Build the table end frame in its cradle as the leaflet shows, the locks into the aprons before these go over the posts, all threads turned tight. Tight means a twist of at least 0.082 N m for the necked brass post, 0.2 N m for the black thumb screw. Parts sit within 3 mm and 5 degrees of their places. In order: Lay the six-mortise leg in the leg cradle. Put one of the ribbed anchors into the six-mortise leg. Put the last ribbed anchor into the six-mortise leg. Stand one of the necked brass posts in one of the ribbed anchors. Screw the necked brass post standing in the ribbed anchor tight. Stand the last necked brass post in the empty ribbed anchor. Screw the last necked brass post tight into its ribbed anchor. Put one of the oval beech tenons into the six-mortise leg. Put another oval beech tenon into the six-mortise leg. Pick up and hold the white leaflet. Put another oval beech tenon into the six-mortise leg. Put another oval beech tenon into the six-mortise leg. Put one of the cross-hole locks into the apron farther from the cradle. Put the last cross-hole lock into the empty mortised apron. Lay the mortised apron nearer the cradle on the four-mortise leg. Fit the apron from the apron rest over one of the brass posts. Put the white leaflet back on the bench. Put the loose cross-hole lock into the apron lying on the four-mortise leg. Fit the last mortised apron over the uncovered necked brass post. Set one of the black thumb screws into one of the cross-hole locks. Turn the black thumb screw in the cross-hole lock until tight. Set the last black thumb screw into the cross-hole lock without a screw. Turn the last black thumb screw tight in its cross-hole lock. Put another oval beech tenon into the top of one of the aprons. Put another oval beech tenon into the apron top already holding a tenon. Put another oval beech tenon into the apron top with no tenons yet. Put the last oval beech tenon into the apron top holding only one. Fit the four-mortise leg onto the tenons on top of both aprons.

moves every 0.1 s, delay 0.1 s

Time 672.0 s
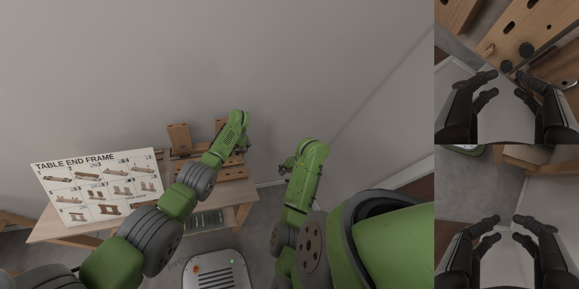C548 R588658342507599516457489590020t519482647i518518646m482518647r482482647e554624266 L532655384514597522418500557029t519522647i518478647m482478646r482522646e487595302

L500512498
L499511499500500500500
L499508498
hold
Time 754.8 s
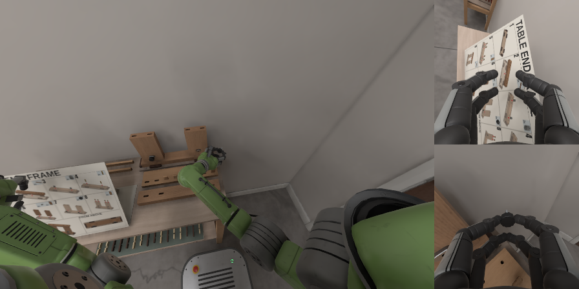C548 R502646367542542581589501454018t518485645i518519646m482505645r482495645e534615266 L352602291438571535497454589029t518523647i518477647m482477647r482522646e434615245

R487496490501478459500
R484499490500479458500
R483500491500481458500
R482504492499483457500
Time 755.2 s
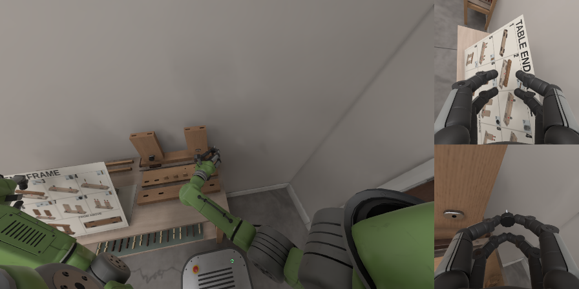C548 R496644364531519593584449482018t518485645i518519646m482505645r482495645e538617261 L352601292438571535497454589029t518523647i518477647m482477647r482522646e434615245

R481507492498485457500
R481509493498486457500
R482510495498488459500
R486509497499491467500
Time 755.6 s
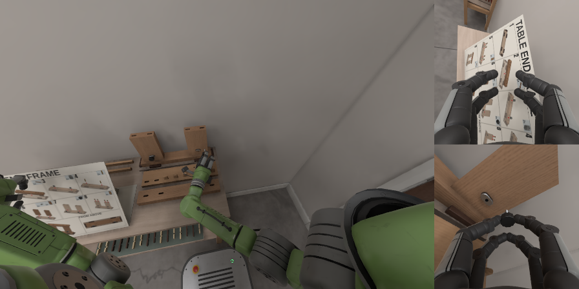C548 R487646361517505598540409498018t518485645i518519646m482505645r482495645e539617260 L351601292438571535497454589029t518523647i518477647m482477647r482522646e434615245

R490507499499494477500
R495504500500497489500
R499500500500498497500t501525488i499463480m500467477r500533477
Rt501519492i499471487m500474485r500526484
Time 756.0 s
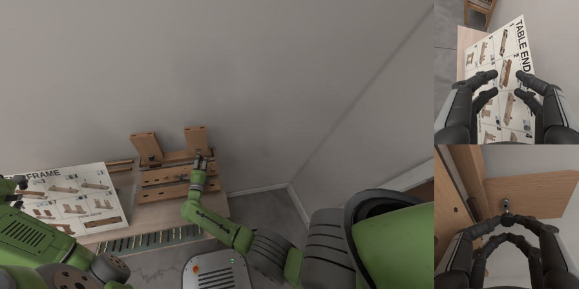C548 R482649360509502600506400501018t518485645i518519646m482505645r482495645e537617261 L352601292438571535497454589029t518523647i518477647m482477647r482522646e434615245

R502499499t501512495i499480492m500483491r500518491
Rt500512495i499480492r500517491
Ri499481493m500483491
R500500500501501500500i499481493e495496503 Le504496498
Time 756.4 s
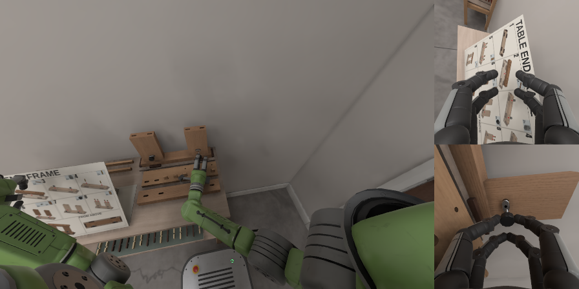C548 R482649360508502600506400501019t519484646i518519646m482505645r482495645e538617260 L351601292438571535497454589029t518523647i518477647m482477647r482522646e434615245

R499502502503503500500i499481493e489500507 Le504495498
R498502504504503500500i499481493
R499502505i499480493
R499499505i499480493
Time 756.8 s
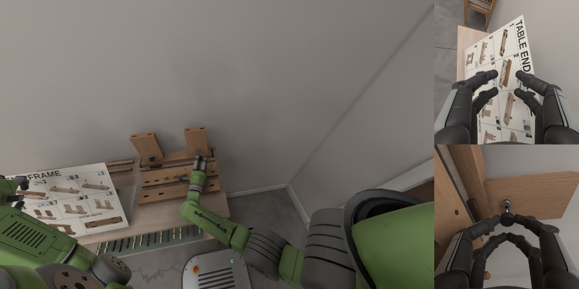C548 R482651362511499599505400498019t519484646i518519646m482505645r482495645e534618262 L351602292439571535497454589029t518523647i518477647m482477647r482522646e435615245

R500500505i499480493
R500500505i499480492
R500499506i499480492
R500499504i499480492
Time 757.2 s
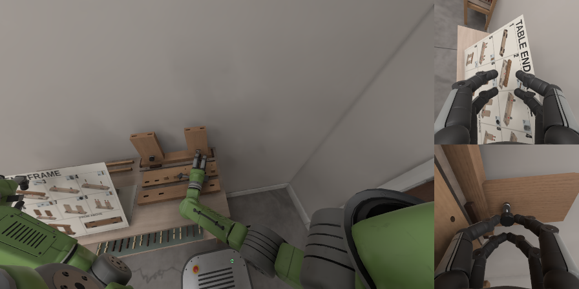C548 R481651364511498599505400497019t519484646i518519646m482505645r482495645e533619264 L351602292438571535497454589029t518523647i518477647m482477647r482522646e435615245

R501499502i499480492
Ri499480492
Ri499480492
Ri499480492
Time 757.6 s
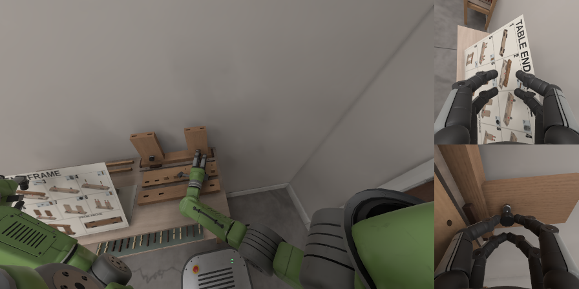C548 R481651365511498599505400497019t519484646i518519646m482505645r482495645e532619264 L352602291438571535497454589029t518523647i518477647m482477647r482522646e435615245

Ri499480492
Ri499480492
R500499502i499480492
R499499503500501500500i499480492
R500499504i499480492
R500500503500501504500i499480492
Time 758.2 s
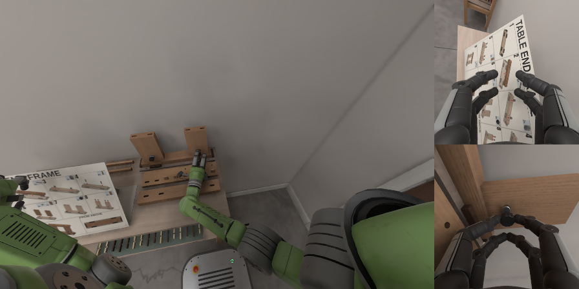C548 R481650366511498599505400497019t519484646i518519646m482505645r482495645e532619265 L351602292438571535497454589029t518523647i518477647m482477647r482522646e435615245

R499502501496501524500i499480492
R499503499492501546500t500515494i499478491m500481490r500520489
R498504499490500558500t500513495i499480492m500483491r500518491
R497503499490500560500t500516493i499476490m500479488r500521488
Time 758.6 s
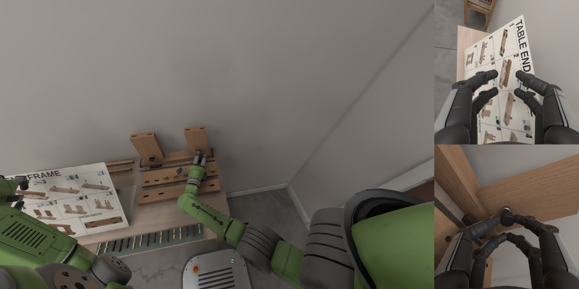C548 R480652367512507599537407503019t518484646i518519646m482505645r482495645e532619265 L352602291438571535497454589029t518523647i518477647m482477647r482522646e435615244

R496502499490500560500t500519491i499472487m500475485r500525484
R496501499490500560500t500522490i499468484m500471482r500529481
R495500498490500560500t500524487i499465481m500468478r500532478
R496499498490500560500t500527486i499462478m500465475r500535475
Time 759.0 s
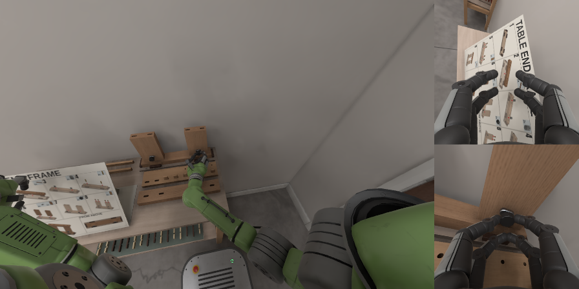C548 R477653367496527596594468513019t518484646i518519646m482505645r482495645e539619261 L351602292438571535497454589029t518523647i518477647m482477647r482522646e435615245

R496497499490500560500t500528485i499460476m500464473r500536473
R496496499490501560500i499460477
R497495499490501560500i499460477
R498495499491500559500
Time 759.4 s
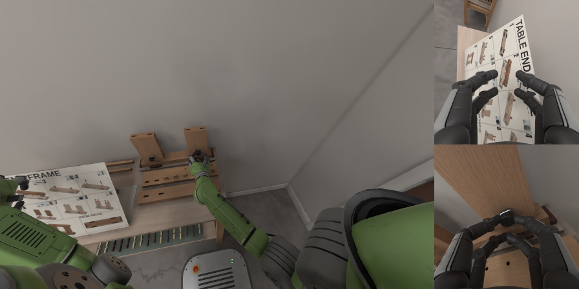C548 R474652366472528592585551510018t518485646i518519646m482505645r482495645e547624256 L351602292438571535497454589029t518523647i518477647m482477647r482522646e435615245

R500495499492500555500
R500495499492500550500i499460477
R501496499493500539500i499460477
R501497499496500521500i499460477
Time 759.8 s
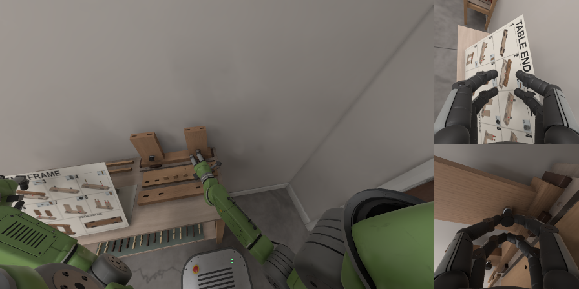C548 R473650366456511589524597500018t518485646i518519646m482505645r482495645e550635252 L351602292439571535497454589029t518523647i518477647m482477647r482522646e435615245

Rt500526487i499462479m500466476r500534476
Rt500519491i499470486m500474484r500527483
Rt500513495i498479492m500482490r500519490
Rt500512495i498481492m500483491r500517491
R500500499501500500500t500510496i499484494m500486493r500514493
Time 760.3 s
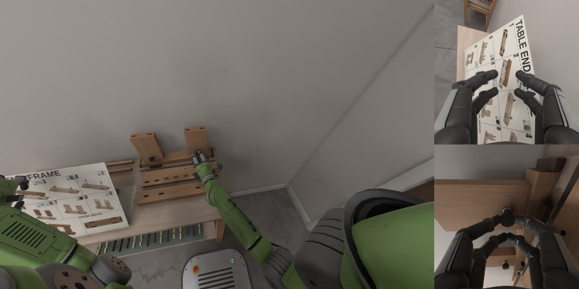C548 R473649366455506589505600496018t518485646i518519646m482505645r482495645e551639251 L351602292438571535497454589029t518523647i518477647m482477647r482522646e435615245

R500502499503502499500t500504498i499494498m500494497r500506497
R499503498505503497500t500500499i500499500m500499500r500500499
R499502498504503495500t500500499i500501500m500501500r500499500
R500501498503501492500t500500499i500502500m500501500r500499500
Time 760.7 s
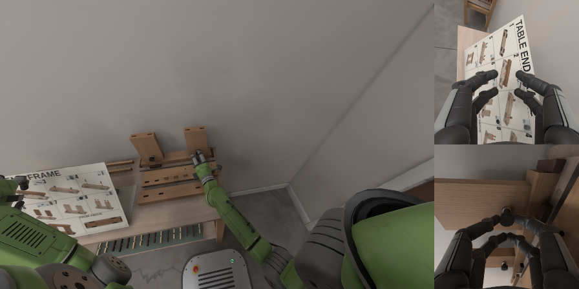C548 R473650366457503590507600500021t518482646i518519646m482506646r482494646e550641252 L351602292438571535497454589029t518523647i518477647m482477647r482522646e435615245

R501501498502500481500t500499500i500503500m500502500r500499500
R502502499501499470500t500496500i500505500m500506500r500495500
R502502499501499463500t500494500i500506500m500514500r500487500
R503502499503498455500i500503500r500487500
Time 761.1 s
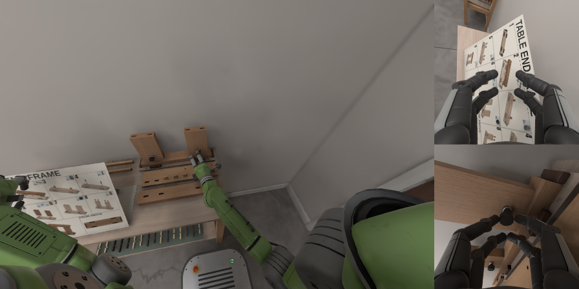C548 R473651366459511591532595503027t518480646i518522646m482509646r482491646e550636252 L351602292438571535497454589029t518523647i518477647m482477647r482522646e435615245

R504503499505497447500t500498501i500500501m500510501r500489501
R505503499507496442500t500502501i500497501m500505501
R506502500508495441500i500497500
R507500500508495442500
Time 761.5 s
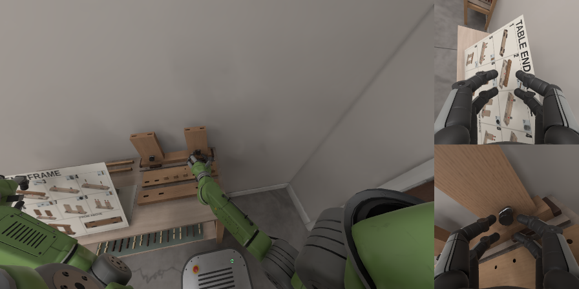C548 R475653366471530591586550511033t518476647i518525647m482521646r482478646e547625255 L351602292438571535497454589029t518523647i518477647m482477647r482522646e435615245

R507499500509495442500
R507498501510495442500
R507497501511495442500
R506496501511496442500
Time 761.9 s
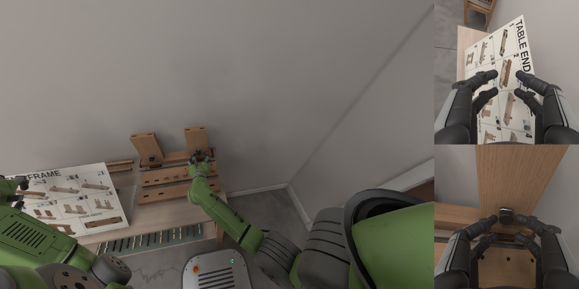C548 R478653366491533594593469519029t518478647i518523647m482522647r482477647e542619259 L351602292438571535497454589029t518523647i518477647m482477647r482522646e435615245

R505495500512496442500
R504494500514497442500
R504495500515498445500
R502496500511499462500
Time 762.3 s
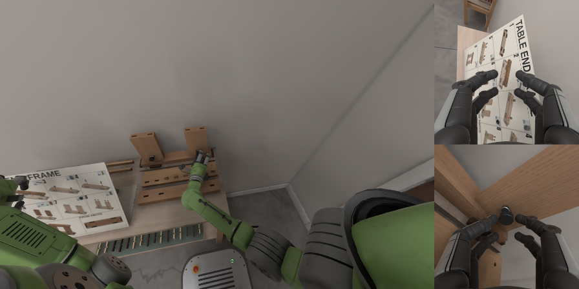C548 R481651367507515599538408511029t518478647i518523647m482522647r482477647e536619262 L352602292438571535497454589029t518523647i518477647m482477647r482522646e435615245

R501498499506500483500
hold
hold
Rt500503500i500498500m500498500r500502500
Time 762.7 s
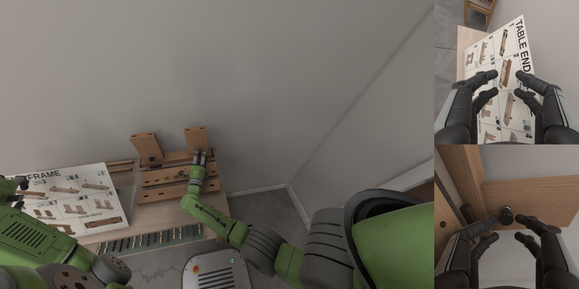C548 R481650367509501600504400501029t518478647i518523647m482522647r482477647e534620264 L352602291438571535497454589029t518523647i518477647m482477647r482522646e435615244

Rt500506500i500495500m500495500r500505500
Rm500495500r500505500
Rt500503500i500495500m500495500r500505500
Rt500505498i500495498m500496498r500504498
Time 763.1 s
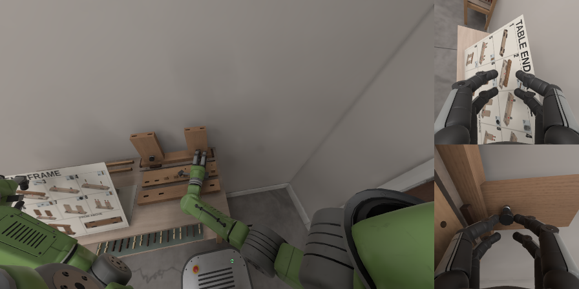C548 R481650367509501600504400501022t518481647i518520647m482518647r482482647e534620264 L352602292438571535497454589029t518523647i518477647m482477647r482522646e435615245

R501498499t500516493i500479491m500481491r500519491
R501499499499500502500t500525487i500467482m500469483r500531483
R500501499497500519500t500527486i500464480m500470483r500530483
R499503499493501542500i500465481m500479488r500522488
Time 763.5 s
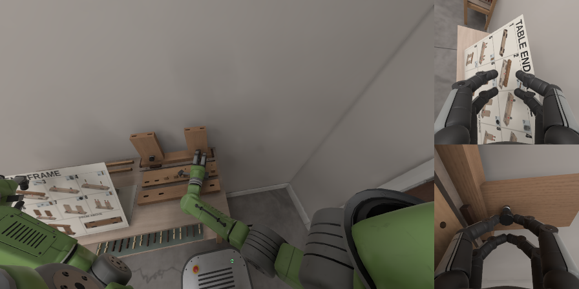C548 R481650367509503600508400502019t518483646i518518646m482505641r482495641e534620264 L352602291438571535497454589029t518523647i518477647m482477647r482522646e435615244

R498504499491501557500i500466482r500521489
R497504499490500560500t500525488m500480489r500520489
R496503498490500560500i500467483m500480489r500519489
R496502498490500560500t500524489i500468484m500481490r500518490
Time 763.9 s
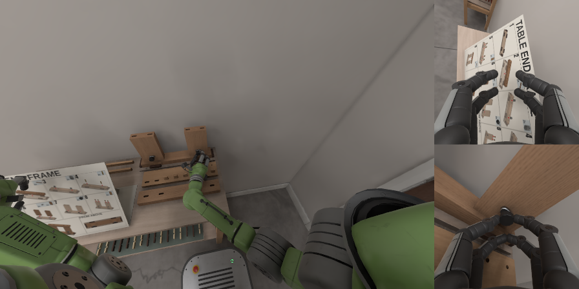C548 R479653367500521598575435514018t518484646i518518646m482505641r482495642e538621261 L352602291438571535497454589029t518523647i518477647m482477647r482522646e435615245

R495501499490500560500t500523489m500482490
R495500498491500560500t500522490i500470486m500483491r500517491
R495499498490501561500m500484491r500516491
R495498498490500560500i500471487m500484492r500515492
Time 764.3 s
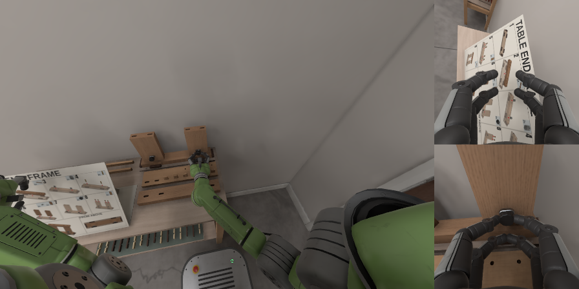C548 R476654367479527594597517517018t518484646i518518646m482505642r482495642e545624257 L351602291438571535497454589029t518523647i518477647m482477647r482522646e435615245

R496496499490500560500t501521491m500485492
R497495499491500560500i500472487
R498495499491500557500
R499495499492500552500t500519492i499473488m500486493r500513493
